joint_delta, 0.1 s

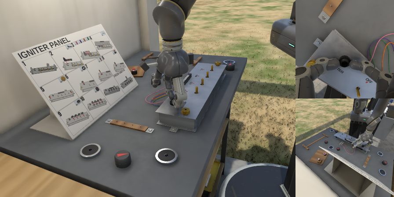R joints -48 42 -41 119 35 43 38, 512 103 57, 0 -1 -100, 28 -96 1, 21, tips 0 -24 158, 30 125 157, 0 21 159, -30 124 157. Torso joints 828. Base. Camera 538 795 428, 8 -89 -46, -100 -5 -8

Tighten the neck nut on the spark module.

R501500500500500500500506t500500500i500500500m500506505r500500500
